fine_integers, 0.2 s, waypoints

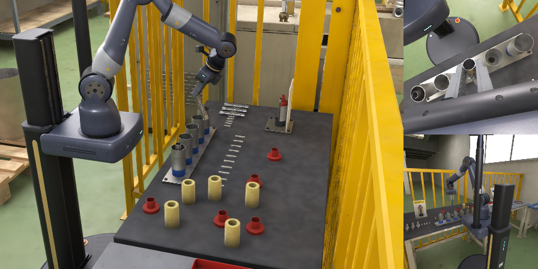R 370 175 248, -50 10 -86, 20 98 1, 18. Base. Camera 813 -1412 908, -23 86 -45, 97 26 0
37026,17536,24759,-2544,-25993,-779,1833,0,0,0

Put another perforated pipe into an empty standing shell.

36942,12932,26193,-2736,-24245,-950,33,19,-19,-5
